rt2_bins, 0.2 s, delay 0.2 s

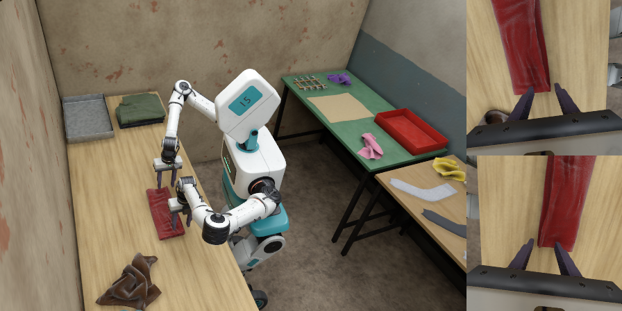R 402 -147 852, 8 1 -100, 99 11 8, 55. L 370 108 853, 8 1 -100, -99 -12 -8, 55. Base. Camera 550 1067 2134, -28 -70 -66, -96 27 11

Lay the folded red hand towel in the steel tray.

0 129 129 119 129 123 128 145 129 127 118 128 124 128 146 128 128 128
